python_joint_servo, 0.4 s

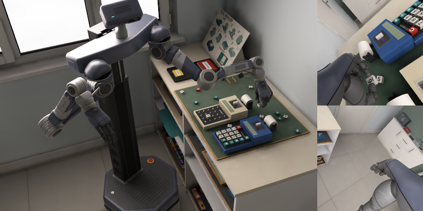R joints 104 69 -37 130 94 -109 15, 276 -364 320, 0 0 -100, 100 1 0, 96, tips 15 -12 123, 21 106 124, 4 106 125, -13 107 122, -28 104 102. L joints 16 66 69 52 -21 -92 -92, 562 471 87, 1 0 -100, -86 50 0, 7, tips 18 -30 107, 18 -61 109, 7 -43 66, -9 -40 58, -21 -40 53. Torso joints 592. Base. Camera 1314 -1035 1406, -56 55 -62, 73 68 -7
right.servo_j([1.819, 1.196, -0.637, 2.262, 1.644, -1.894, 0.255])
right.gripper.move(0.096)
right.move_thumb(0.015, -0.012, 0.123)
right.move_index(0.021, 0.106, 0.124)
right.move_middle(0.004, 0.106, 0.125)
right.move_ring(-0.013, 0.107, 0.122)
right.move_little(-0.028, 0.104, 0.102)
left.servo_j([0.275, 1.150, 1.202, 0.902, -0.368, -1.599, -1.614])
left.gripper.move(0.007)
left.move_thumb(0.018, -0.030, 0.107)
left.move_index(0.018, -0.061, 0.109)
left.move_middle(0.007, -0.043, 0.066)
left.move_ring(-0.009, -0.040, 0.058)
left.move_little(-0.021, -0.040, 0.053)
torso.move(0.592)
base.move(0.000, 0.000, 0.000)

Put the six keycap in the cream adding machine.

right.servo_j([1.818, 1.197, -0.636, 2.261, 1.645, -1.894, 0.256])
left.servo_j([-0.037, 1.028, 1.296, 1.451, -0.335, -1.847, -1.654])
left.gripper.move(0.000)
left.move_thumb(0.019, -0.038, 0.103)
left.move_index(0.020, -0.051, 0.103)
left.move_middle(0.007, -0.044, 0.063)
left.move_ring(-0.010, -0.042, 0.056)
left.move_little(-0.021, -0.041, 0.052)
